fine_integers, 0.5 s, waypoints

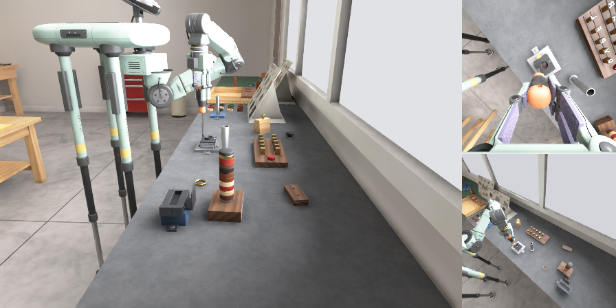R 489 -189 211, 0 1 -100, 92 -38 0, 31. Base. Camera 877 -1285 417, -22 91 -36, 97 24 0
48935,-18919,21089,-26084,-17436,-92,3082,0,0,0

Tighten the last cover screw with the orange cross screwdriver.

48659,-18816,20780,-31438,-274,32,2175,-8,35,5
